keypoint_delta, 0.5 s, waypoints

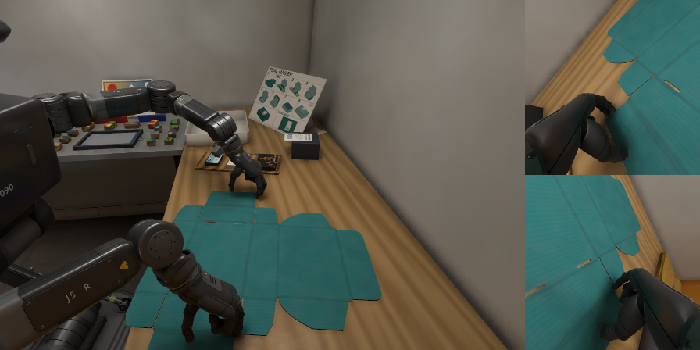R -93 517 300, -11 95 -30, 96 18 22, 47, tips 15 5 123, 15 89 124, 6 44 75, -10 41 66, -21 39 59. L -61 516 771, -18 98 2, -97 -18 13, 70, tips 15 -4 125, 24 -90 125, 7 -90 125, -10 -40 66, -22 -39 59. Base. Camera 539, 0 51 86, 100 1 0

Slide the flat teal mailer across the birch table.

R473500541498499494506501502t500500500i501500500m500500500r500499501l500500500 L455500541502500494494500502t500500500i500500500m499500500r500500500l500500501 B500500500
